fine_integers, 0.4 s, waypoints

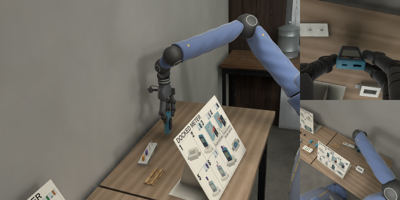R 766 -62 131, 0 -1 -100, 6 -100 1, 50, tips 0 -36 176, 15 36 178, -15 37 178. Base. Camera 168 1326 894, 40 -82 -40, -91 -40 -10
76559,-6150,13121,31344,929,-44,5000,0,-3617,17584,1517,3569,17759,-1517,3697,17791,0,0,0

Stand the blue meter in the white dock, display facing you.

73342,-8273,13933,30205,-8394,-54,3536,0,-1230,16887,1517,1700,17277,-1517,1619,17300,-3,1,2
